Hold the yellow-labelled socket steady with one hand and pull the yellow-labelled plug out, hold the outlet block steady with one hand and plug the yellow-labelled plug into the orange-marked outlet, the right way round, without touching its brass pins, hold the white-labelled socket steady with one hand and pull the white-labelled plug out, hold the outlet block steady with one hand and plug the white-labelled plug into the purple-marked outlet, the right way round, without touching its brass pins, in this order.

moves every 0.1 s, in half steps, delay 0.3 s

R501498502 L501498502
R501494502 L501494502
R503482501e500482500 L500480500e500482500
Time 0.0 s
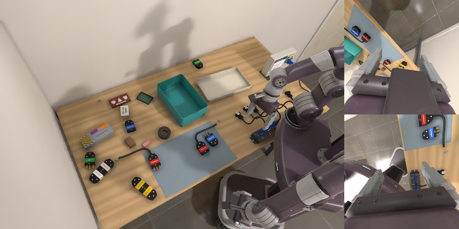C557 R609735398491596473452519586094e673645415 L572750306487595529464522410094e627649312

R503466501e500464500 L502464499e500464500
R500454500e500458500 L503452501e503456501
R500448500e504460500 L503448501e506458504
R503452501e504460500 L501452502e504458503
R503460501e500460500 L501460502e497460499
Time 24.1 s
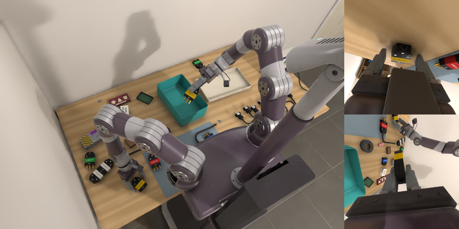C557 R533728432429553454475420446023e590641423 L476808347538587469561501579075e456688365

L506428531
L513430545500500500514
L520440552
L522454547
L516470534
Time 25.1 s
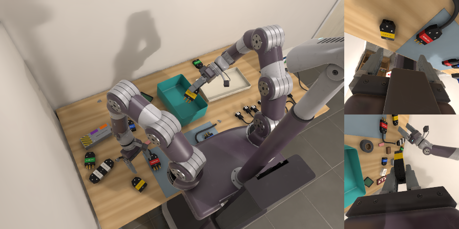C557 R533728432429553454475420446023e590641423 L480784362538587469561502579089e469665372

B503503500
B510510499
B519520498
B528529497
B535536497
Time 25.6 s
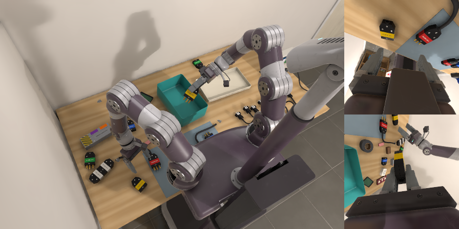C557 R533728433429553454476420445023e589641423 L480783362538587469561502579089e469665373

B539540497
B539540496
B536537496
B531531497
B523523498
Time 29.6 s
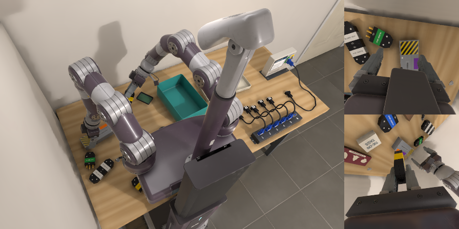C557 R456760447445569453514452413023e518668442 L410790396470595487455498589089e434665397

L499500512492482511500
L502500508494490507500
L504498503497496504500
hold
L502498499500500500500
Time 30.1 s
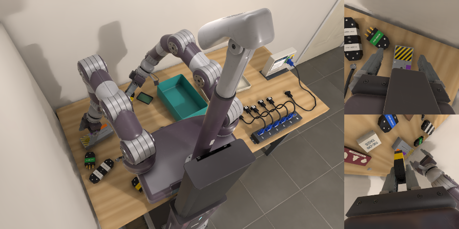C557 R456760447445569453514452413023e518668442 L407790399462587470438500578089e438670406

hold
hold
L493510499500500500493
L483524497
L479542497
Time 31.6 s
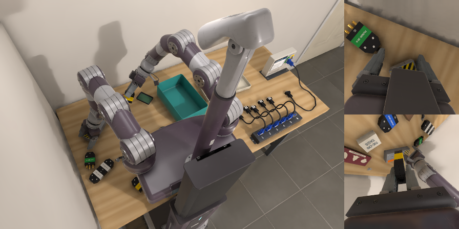C557 R456760447445569453514452413023e518668442 L402806399461586469437499578082e434687409

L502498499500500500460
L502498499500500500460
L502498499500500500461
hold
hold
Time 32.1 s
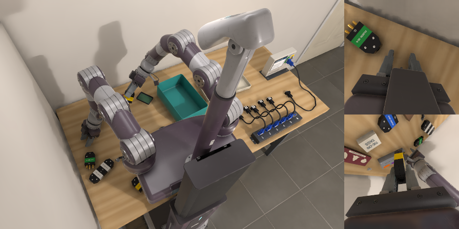C557 R456760447445569453514452413023e518668442 L403806399461587469437500578025e433688409

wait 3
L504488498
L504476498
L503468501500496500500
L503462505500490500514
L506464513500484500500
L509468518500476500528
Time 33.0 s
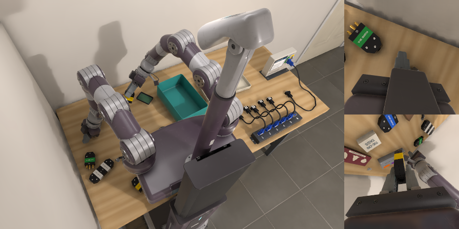C557 R456760447445569453514452413023e518668442 L403804399461587469437500578000e434685409

L510478522500470500500
L510484526500466500514
L511486528500466500500
L513488527499466498514
L514488529499464498500
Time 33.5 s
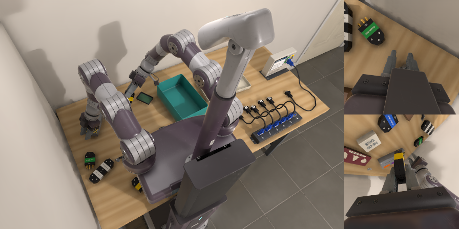C557 R456760447445569453514452413023e518668442 L404796403467587462424499565028e436679409

L512488530500466500514
L511486528500466500500
L513486527500466500514
L512488525502470499500
L510490522502474499500
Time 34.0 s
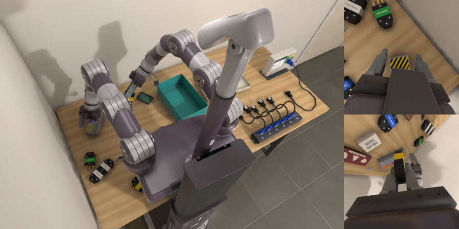C557 R456760447445569453514452413023e518668442 L407793412482586453407500536070e438682411

L507492514500480500500
L504494509500488500500
L504496505500494500500
L503498501
hold
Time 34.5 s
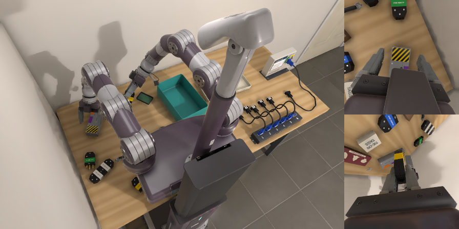C557 R456760447445569453514452413023e518668442 L409790418495587450401500510084e437685412

hold
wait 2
L500510491
L497524484
L496540482
L497552484
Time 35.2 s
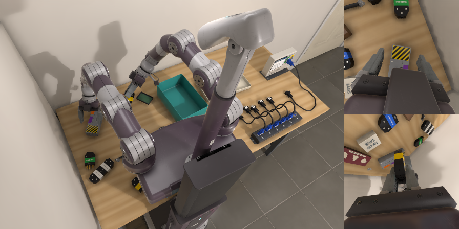C557 R456760447445569453514452413023e518668442 L409790419496586450400500507084e437686412

L499552489
L500544496
L502530499
L502516499
L502504499
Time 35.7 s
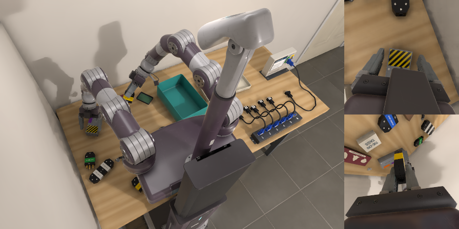C557 R456760447445569453514452413023e518668442 L408801415497586450400500507084e435695413

hold
hold
L502498499501500502460
L502498499500500500460
L504498498500500500460
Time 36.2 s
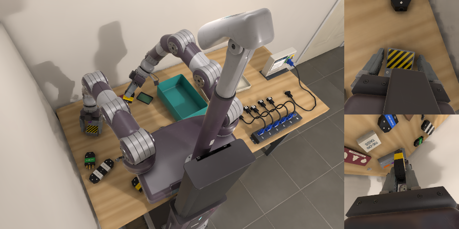C557 R456760447445569453514452413023e518668442 L408806415496586450400500508084e434699413

L502498499500500500490
L502498499500500500490
L502498499500500500490
hold
hold
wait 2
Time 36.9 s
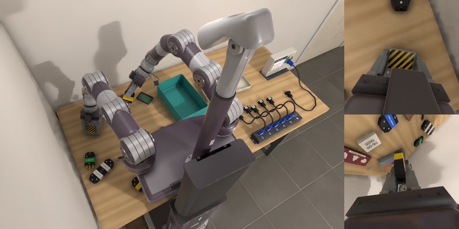C557 R456760447445569453514452413023e518668442 L408806415496586450400500508064e434699413

hold
L498494501504504503500
L492490502504508505500
L484482503506514508500
L477476507510522513500
L477472507512528516500
L475472508512530516500
L474478510512530516500
L476484509513530518500
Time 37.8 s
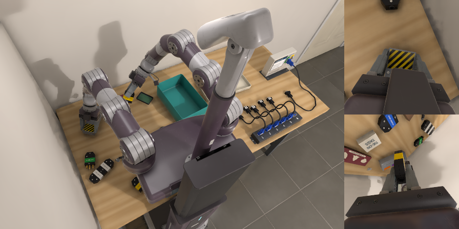C557 R456760447445569453514452413023e518668442 L404804416486588455402493519064e435694413

L478488510513530518500
L480490514512530516500
L481492516512530516500
L481492516513530518500
L484492517513530518500
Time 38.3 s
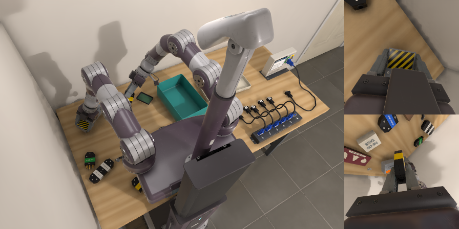C557 R456760447445569453514452413023e518668442 L396800419461588473414475544064e437685411

L484492518512530516500
L485492520512530516500
L488492521513530518500
Re501502502 L491492522513530518500e488514494
L493492523514532515500
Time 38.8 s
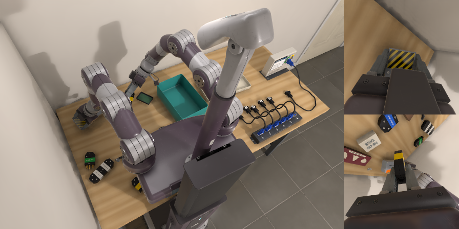C557 R456760447445569453514452413023e518668442 L391799424443582497435457562064e437685410

L494490525515532517500
L496488524513530518500
L500486524513530518500
L503482525515530517500
L505478524515532517500
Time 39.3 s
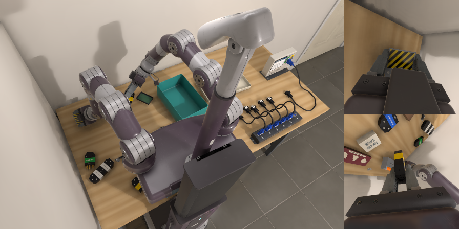C557 R456760447445569453514452413023e518668442 L388798431434571525463441572064e435688408

L506476522512532516500
L509476523512530516500
L511476523515530517500
R501502502501504502500 L515474522515530517500
R495506504501508502500 L518474520513530518500
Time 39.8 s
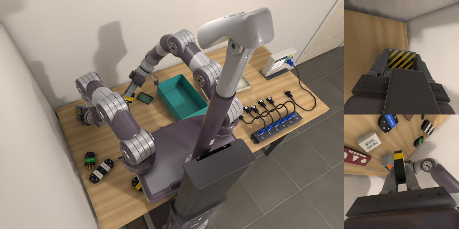C557 R456760447445569453514452413023e518668442 L390794438436556552495429570064e432692404

R488512508500514504500 L520476519513532518500
R481518511501522506500 L522478518513532518500
R476522514500528509500 L524482517515530517500
R475526517501530511500 L526488517515530517500
R474530515500528509500 L525492515512528516500
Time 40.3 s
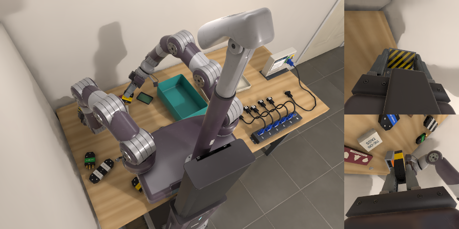C557 R454762448441568456509452413023e518669442 L394788444447539575526423558064e427696399

R475530508501524506500 L523494511511524515500
R478530500500516504500 L517494507510518511500
R482526495502510504500 L509494505505512506500
R488518493 L505496502502506504500
R494512492
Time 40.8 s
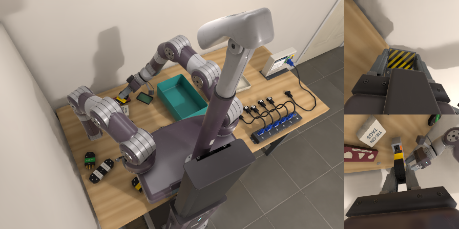C557 R446770452428563473491452413023e514675442 L401786449464523591550423539064e423704395

R498506496
hold
hold
hold
hold
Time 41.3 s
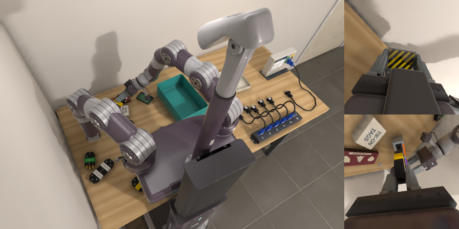C557 R442775451426562476488452413023e512680441 L402786449469520593554424535064e422705394

R499500498
R496502495
R490508494
R488512493499498503500
R488514493
R488512494501498502500
R491510495
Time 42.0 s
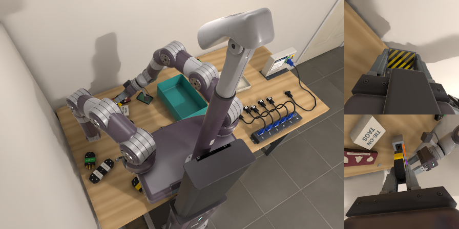C557 R440777450426562476488452413023e510682441 L402786449469520593554424535064e422705394

R495510494
R495506494
R496506495
R498504496
R498502496
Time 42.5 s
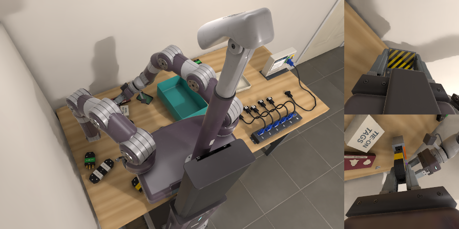C557 R437781449425562475490452413023e508687440 L402786449469520593554424535064e422705394

hold
hold
hold
R498502496
R496506495499500503500
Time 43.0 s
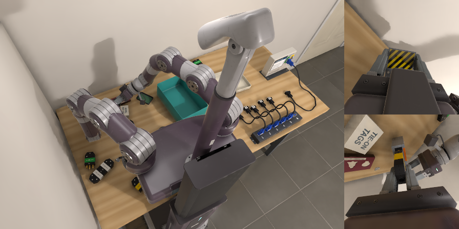C557 R436782448425562475490452413023e507688440 L402786449469520593554424535064e422705394

R494508492
R491512491
R489514492 L504498500
R489512492
R487516491
R486518489 L504498500
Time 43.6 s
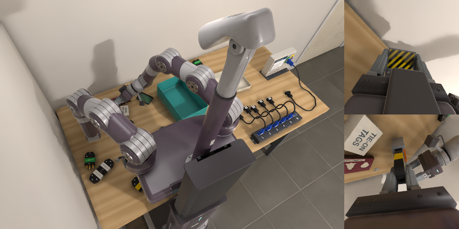C557 R434783448425561475491452413023e507690439 L402786449469520593555424535064e422705394

R486518489
R485520487
R486518489
R488518488 L507498501502500499500
hold
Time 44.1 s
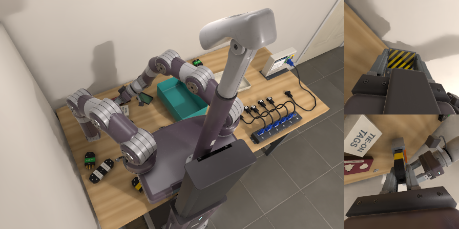C557 R433785447425561474491452413023e506692439 L402786449469520593556425535064e422705394

hold
R491512491
R497506493
R500500496
R504494498 L507498501504500498500
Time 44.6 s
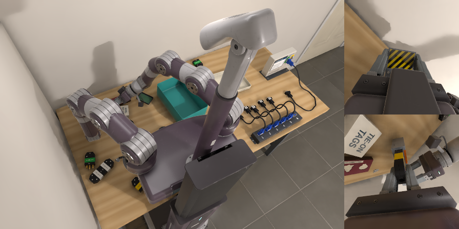C557 R433785447424560475491452413023e506692439 L401786449468521593556425536064e422705394

R506492499501500502500
L506498499503500501500
R503492501
hold
hold
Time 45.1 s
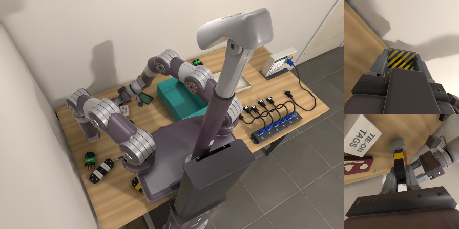C557 R433785447425561475490452413023e506691439 L402786449469520593555424535064e422705394

hold
R502494499499500503519
hold
hold
hold
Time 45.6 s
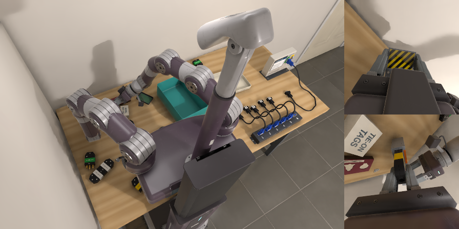C557 R433784447425561475490453413024e506691439 L402786449469520593554423534064e422705394

R507496501
R514490502
R524482504
R535474508
R544462514 L501498497498498501500
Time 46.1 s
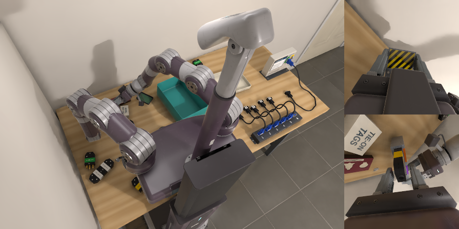C557 R434783448424561475491452413042e506690439 L402786449469520593554423535064e422705394

R550452521 L497500495497494499500
R549448523 L496502491495488498500
R541450520 L491506486491480495500
R532456516 L487510482488474493500
R520470510 L487512477485470492500
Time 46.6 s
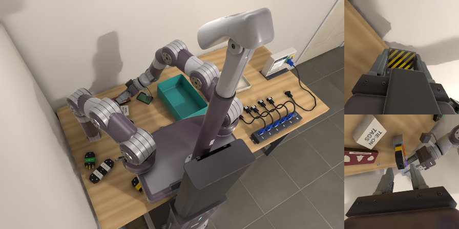C557 R445774452424561476490453413042e513680442 L401786449466522591552423538064e423705394

R510482506508492503500 L488510475485468492500
R504492503521480508500 L490510474485468492500
R503496501540466514500 L492510473485468492500
R504498498560452520500 L493510472484468490500
R504498498569444525500 L495510471484468490500
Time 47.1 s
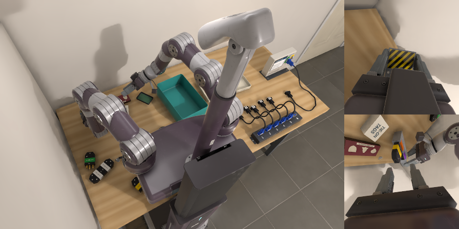C557 R450765455424561475495457410042e519672443 L397790443445536576534427559064e428700400

R502498499572442526500 L497508470484468490500
R502498499573442527500 L499510470485468487500
R501498497575442527500 L500510471485468487500
R504498498574440525500 L501510471485468487500
R504498498574440525500 L503512470486468485500
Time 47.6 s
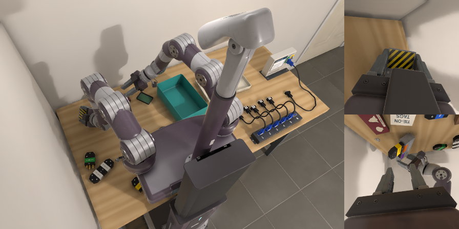C557 R450765455424560475544518412042e519672443 L394794435431552549506436577064e435695406

R504500498572442526500 L503510470486470485500
R502498499572442526500 L505510469486470485500
R502496499572442526500 L508508470486468485500
R501498497572442526500 L510506471486468485500
R502498499572442526500 L513504472487470486500
